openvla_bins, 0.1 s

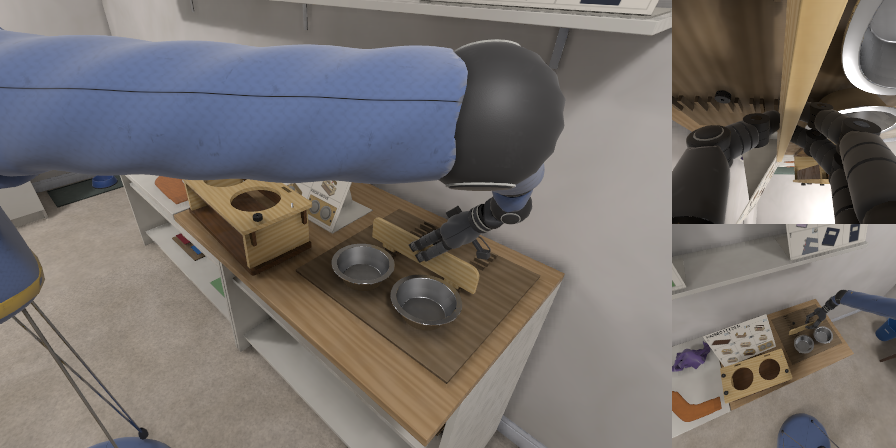R 222 59 976, -49 37 79, -71 36 -60, 4, tips 0 -13 176, 15 13 178, -15 13 178. Base. Camera 685, 0 -83 -56

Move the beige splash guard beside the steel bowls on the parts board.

128 128 129 128 128 128 0 128 128 128 128 128 128 128 128 128 128 128 128
